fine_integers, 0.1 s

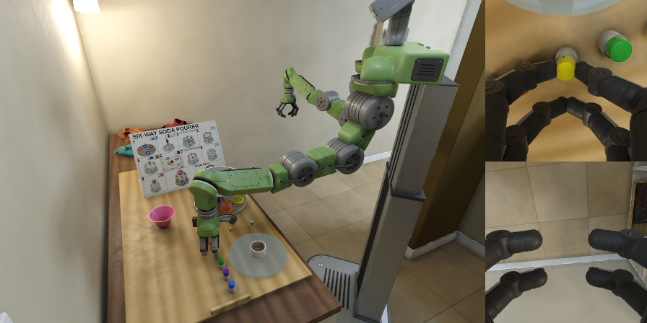R 495 -479 194, 0 0 -100, 75 66 0, 34, tips 19 -25 130, 18 25 130, -18 24 130, -18 -25 130. L 489 563 51, 0 0 -100, -40 92 0, 10, tips 19 13 145, 18 -14 146, -18 -3 146, -18 6 145. Base. Camera 139 1122 719, 34 -82 -46, -93 -38 -1
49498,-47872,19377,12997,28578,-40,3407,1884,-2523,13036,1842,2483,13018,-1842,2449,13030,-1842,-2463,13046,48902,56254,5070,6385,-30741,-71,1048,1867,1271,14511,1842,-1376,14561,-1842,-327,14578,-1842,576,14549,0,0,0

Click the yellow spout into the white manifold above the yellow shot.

49503,-47868,19378,12994,28572,-29,3419,1882,-2576,13037,1842,2556,13057,-1842,2475,13041,-1842,-2489,13057,48942,56180,6478,6384,-30740,-67,0,1864,-1632,12808,1842,2884,11612,-1842,3799,11145,-1842,-3401,11379,18,-2,0
